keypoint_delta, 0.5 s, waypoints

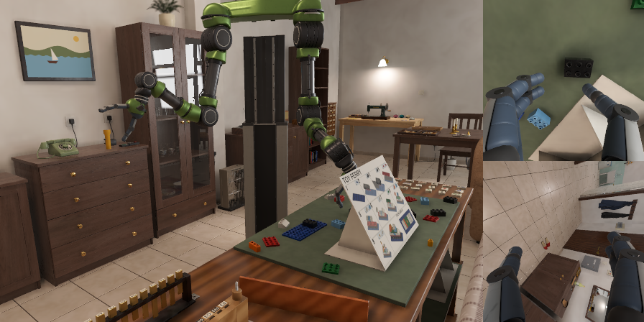R -535 134 1460, -67 52 -52, -42 -85 -31, 126, tips 0 -75 146, 12 74 147, -12 74 147. L 441 486 1388, -3 100 1, 98 3 -22, 58, tips 0 38 145, 12 -37 146, -12 -37 146. Base. Camera 1350, -1 20 98, 100 3 0

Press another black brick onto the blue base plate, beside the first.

R500500500i500500500m500500500 L525507518511498503501502495t500500500i500499500m500499500 B500500500
